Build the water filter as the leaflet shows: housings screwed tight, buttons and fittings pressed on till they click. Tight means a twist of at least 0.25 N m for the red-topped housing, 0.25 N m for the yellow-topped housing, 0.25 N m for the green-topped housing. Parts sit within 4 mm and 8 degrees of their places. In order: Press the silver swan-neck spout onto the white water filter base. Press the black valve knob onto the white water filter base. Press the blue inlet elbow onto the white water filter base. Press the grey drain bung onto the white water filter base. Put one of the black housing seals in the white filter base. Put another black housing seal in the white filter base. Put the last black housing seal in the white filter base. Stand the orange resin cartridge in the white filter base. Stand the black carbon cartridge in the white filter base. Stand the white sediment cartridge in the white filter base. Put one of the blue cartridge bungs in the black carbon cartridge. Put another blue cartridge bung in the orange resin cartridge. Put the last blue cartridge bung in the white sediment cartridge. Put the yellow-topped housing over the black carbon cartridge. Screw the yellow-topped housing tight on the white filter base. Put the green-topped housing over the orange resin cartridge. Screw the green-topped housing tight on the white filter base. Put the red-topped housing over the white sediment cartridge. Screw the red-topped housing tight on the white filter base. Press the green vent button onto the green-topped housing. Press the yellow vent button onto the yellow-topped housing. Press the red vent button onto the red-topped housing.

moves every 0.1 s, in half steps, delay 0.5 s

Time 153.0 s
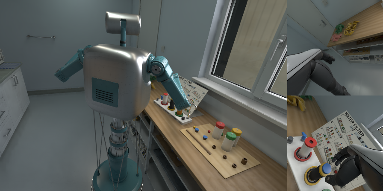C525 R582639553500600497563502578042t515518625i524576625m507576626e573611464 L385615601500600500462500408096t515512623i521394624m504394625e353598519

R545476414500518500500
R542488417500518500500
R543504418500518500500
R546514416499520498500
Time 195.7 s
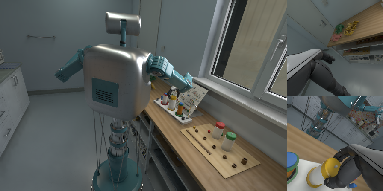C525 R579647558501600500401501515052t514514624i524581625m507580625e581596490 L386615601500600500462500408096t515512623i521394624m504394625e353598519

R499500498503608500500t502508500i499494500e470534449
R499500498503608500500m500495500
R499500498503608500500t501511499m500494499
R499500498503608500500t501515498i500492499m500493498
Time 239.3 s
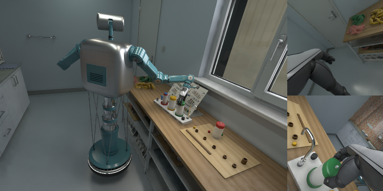C525 R593647534499600500434499424053t516513624i525581626m506582626e539605566 L353615673500600500462500407096t515512623i521394624m504394625e320598592

R503500500499454498500t500498500i500502500m500502500
R502500499500416497500t500495500i500505500m500505500
R500500500502396499500t499495500i499504500
R500500500500392500500m500502500
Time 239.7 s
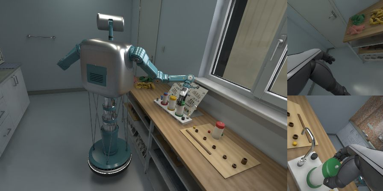C525 R593647534499600500436500423056t516512625i525583626m506583626e538604569 L352615674500600500462500407096t515512623i521394624m504394625e320598592

R500500500499392498500i499500500
R500502500500392500500e422552443
R499502498500392500500
R499500498500392500500
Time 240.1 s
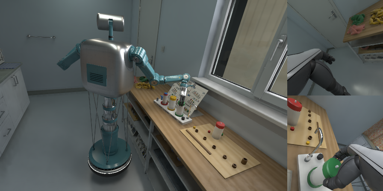C525 R593647534500600501482500402065t516508625i525587626m506588626e526613568 L352615674500600500462500407096t515512623i521394624m504394625e320598592

R500500500500392500500e456526403
R502500499502392499500
R502500499503392500500
R500502497501392502500
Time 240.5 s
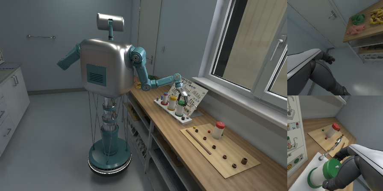C525 R593647534500600500559500419067t515506625i524587626m506588626e510624557 L352615674500600500462500407096t515512623i521394624m504394625e320598592

R500502497501392502500
R502500499503392500500
R502500499503392500500e548462406
R502500496501392502500
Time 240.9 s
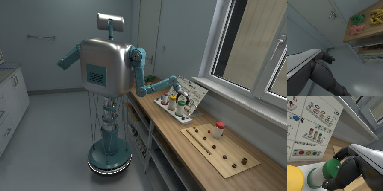C525 R593647534500600499599500486067t515506625i524587626m506588626e503628535 L352615674500600500462500407096t515512623i521394624m504394625e320598592

R503498497501392502500e575450441
R502498499503392503500
R502500499501392502500
R500500497500392500500
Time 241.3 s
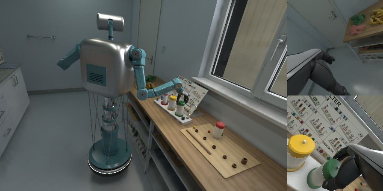C525 R593647534501600499579500561067t515506625i524587626m506588626e509622512 L352615674500600500462500407096t515512623i521394624m504394625e320598592

R502498499500392500500e594426493
R502498499498392501500e596408492
R502498499498392501500e592400503
R502498499500392500500e585406522
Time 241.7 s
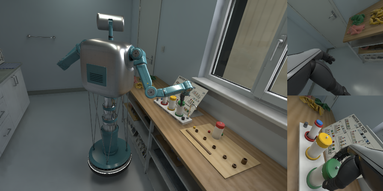C525 R593647534501600500511500599067t515506625i524587626m506588626e525611502 L352615674500600500462500407096t515512623i521394624m504394625e320598592

R500498500500392500500e571422539
R500500500500394500500e559434547
R502500499500392500500e546442545
R500500497500398500500
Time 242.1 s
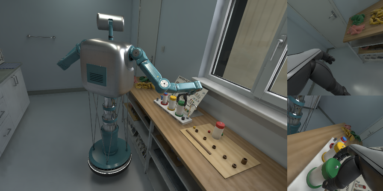C525 R593647534500600500435501576067t515506625i524587626m506588626e545593501 L352615674500600500462500407096t515512623i521394624m504394625e320598592

R499500498498432501500
R499500498
R500500500500496500500
hold
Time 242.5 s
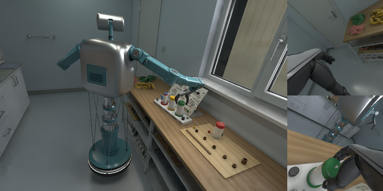C525 R593647535501600500400501507067t515506625i524587626m506588626e558578510 L352615674500600500462500407096t515512623i521394624m504394625e320598592

hold
hold
R499500498500502500500t500504500i500496500m500495500
R499500498500504500500
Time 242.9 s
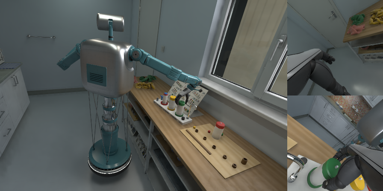C525 R593647534501600500403501477067t515506625i524587626m506588626e559576512 L352615674500600500462500407096t515512623i521394624m504394625e320598592

R500500500500504500500t500504500i500496500m500495500
R501500502500504500500t500504500i500496500m500495500
R501500502500506500500t500504500i500496500
R500500500500512500500t500504500i500496500m500499499
R500502500500548500500t500506500i500498500m500496499
R500502500500586500500t501519497i499491499m500489497e487502472
